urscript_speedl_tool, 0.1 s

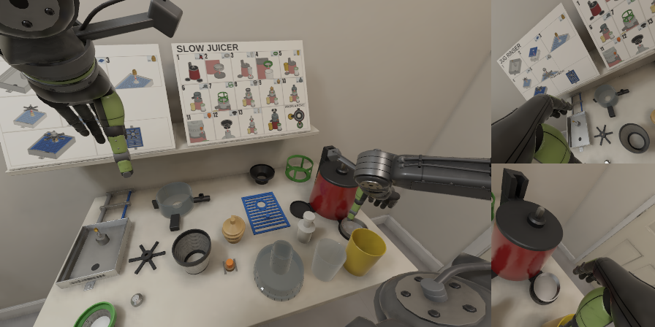R 337 441 391, -1 100 1, 84 0 55, 96, tips 15 -9 124, 21 104 125, 4 103 125, -13 104 121, -28 102 104. L -195 165 268, 0 100 0, 53 0 -85, 96, tips 15 12 123, 21 -106 124, 4 -106 125, -13 -107 122, -28 -104 102. Base. Head -32 36. Camera 620, 0 58 81, 100 0 0

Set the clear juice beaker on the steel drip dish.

speedl(in_tool([0.002, -0.018, 0.003, 0.07, -0.02, -0.62]), a=5) # right
rq_move(0) # right
set_thumb([0.000, 0.000, 0.000]) # right
set_index([0.000, 0.000, 0.000]) # right
set_middle([0.000, 0.000, 0.000]) # right
set_ring([0.000, 0.000, 0.000]) # right
set_little([0.000, 0.000, 0.000]) # right
speedl(in_tool([0.000, 0.000, 0.000, 0.00, 0.00, 0.00]), a=5) # left
rq_move(0) # left
set_thumb([0.000, 0.000, 0.000]) # left
set_index([0.000, 0.000, 0.000]) # left
set_middle([0.000, 0.000, 0.000]) # left
set_ring([0.000, 0.000, 0.000]) # left
set_little([0.000, 0.000, 0.000]) # left
set_base([0.000, 0.000, 0.00])
set_head([0.00, 0.00])
